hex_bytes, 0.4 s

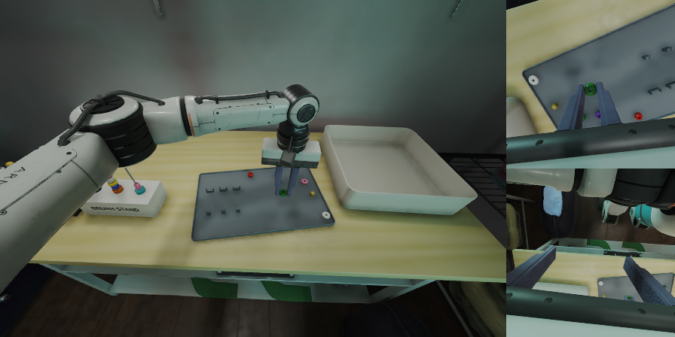R 292 148 18, 0 100 0, -99 0 11, 128. L 87 414 335, 1 100 1, -99 1 12, 22. Base. Camera 503, 0 70 72, 100 0 0

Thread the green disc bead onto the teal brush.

800800800800800800000865C8C66E800800800FFF800800800
